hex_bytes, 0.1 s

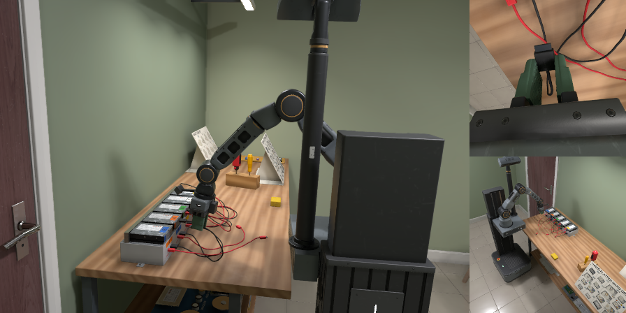R -105 473 1139, -15 99 5, 27 -1 96, 20. Base. Camera 598, 1 20 98, 100 -3 0

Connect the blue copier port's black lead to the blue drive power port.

8897F789C8227E2795FFF800800800
